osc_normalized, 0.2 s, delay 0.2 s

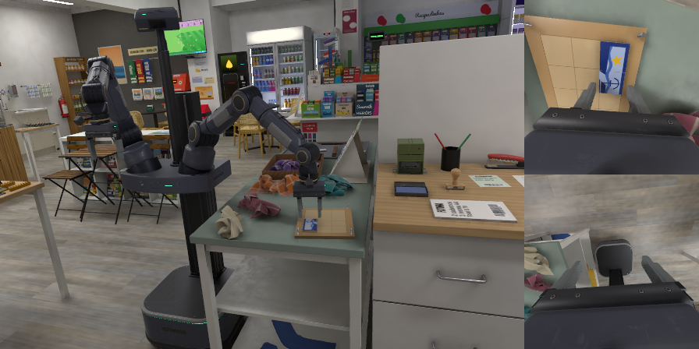R 446 4 306, 0 0 -100, 0 -100 0, 110. L 283 708 49, 0 0 -100, 13 -99 0, 57. Base. Camera 1492 956 576, -91 -31 -28, -31 95 -8

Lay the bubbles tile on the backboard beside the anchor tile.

[0.000, 0.000, 0.000, 0.000, 0.000, 0.000, -1.00, -0.247, -0.017, 0.107, 0.000, 0.000, 0.000, -0.03, 0.000, 0.000, 0.000]
